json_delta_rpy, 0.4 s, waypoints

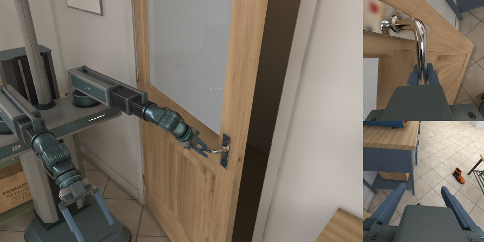R 733 -199 1008, 82 -3 -58, -4 -100 -1, 80. L 674 338 968, 26 62 -74, 10 -78 -62, 16. Camera 1281 -434 1665, -61 62 -49, 71 70 2

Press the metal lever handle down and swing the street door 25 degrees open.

{"right": {"position": {"x": -0.7, "y": 0.3, "z": 0.4}}, "left": {"position": {"x": -33.7, "y": -81.6, "z": 15.5}, "rotation": {"roll": 5.2, "pitch": -0.8, "yaw": -14.8}, "grip": 0.00}}
